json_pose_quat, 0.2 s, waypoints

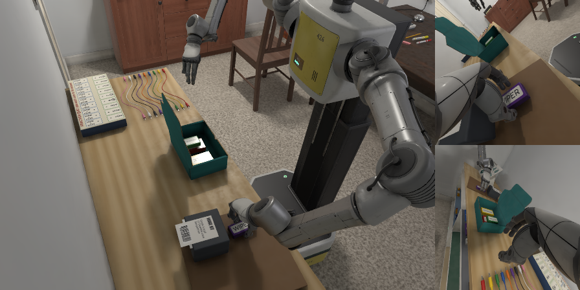R 449 -329 179, 13 22 -97, 49 83 26, 45, tips 14 20 134, 25 81 136, 7 81 135, -11 44 72. L 488 326 31, 9 1 -100, -10 99 0, 59, tips 13 -13 133, 25 -89 135, 6 -89 135, -11 -44 71. Base. Camera 778 806 911, -27 -67 -69, -94 35 3
{"right": {"position": [0.449, -0.329, 0.179], "rotation": [0.036, 0.263, 0.956, 0.127], "gripper": 0.045, "thumb": [0.014, 0.020, 0.134], "index": [0.025, 0.081, 0.136], "middle": [0.007, 0.081, 0.135], "ring": [-0.011, 0.044, 0.072]}, "left": {"position": [0.488, 0.326, 0.031], "rotation": [0.046, -0.052, 0.998, 0.001], "gripper": 0.059, "thumb": [0.013, -0.013, 0.133], "index": [0.025, -0.089, 0.135], "middle": [0.006, -0.089, 0.135], "ring": [-0.011, -0.044, 0.071]}, "base": [0.000, 0.000, 0.000]}

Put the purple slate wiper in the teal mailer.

{"right": {"gripper": 0.046, "index": [0.026, 0.081, 0.136], "middle": [0.007, 0.082, 0.135], "ring": [-0.011, 0.044, 0.071]}, "left": {"gripper": 0.050, "thumb": [0.014, -0.018, 0.133], "index": [0.025, -0.084, 0.135], "middle": [0.007, -0.084, 0.135], "ring": [-0.011, -0.043, 0.071]}}
